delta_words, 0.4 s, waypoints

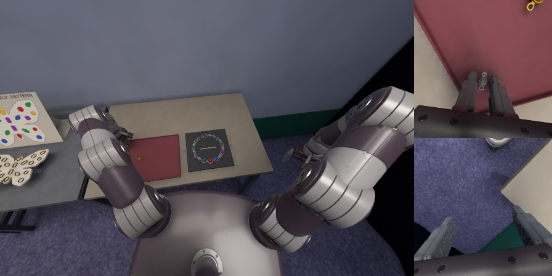R 417 652 284, 0 100 0, -87 0 49, 94. L -481 769 455, 0 100 -1, -38 -1 -92, 24. Base. Camera 790, 0 83 55, 100 0 0

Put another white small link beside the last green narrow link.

R right 1 tipaway 0 L tipaway 0 close 13 B500500500
